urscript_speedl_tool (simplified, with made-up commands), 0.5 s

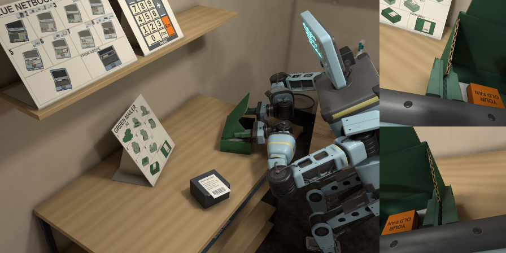R 235 972 1585, -95 19 25, 26 3 97, 2. L 190 975 1400, -96 19 18, 18 -2 98, 2. Base. Camera 1075, -1 55 83, 100 2 0

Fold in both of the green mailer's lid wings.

right: speedl(in_tool([0.011, -0.057, 0.049, 0.10, 0.00, -0.02]), a=5)
right: rq_move(254)
left: speedl(in_tool([0.007, -0.053, 0.032, 0.10, 0.00, -0.02]), a=5)
left: rq_move(255)
set_base([-0.048, 0.010, -0.122])
